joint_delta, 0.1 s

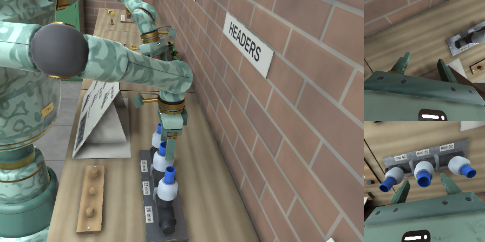R joints 101 5 -119 70 -96 79 -165, 522 -28 159, 2 -1 -100, -38 92 -2, 78. L joints 108 81 -115 131 -131 69 20, 413 322 212, 41 -13 -90, -29 -96 0, 70. Torso joints 403. Base. Camera 630 -683 672, -10 84 -54, 97 19 12

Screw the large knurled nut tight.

R486500496500493487512500 L500499500500500500500500 B500500500
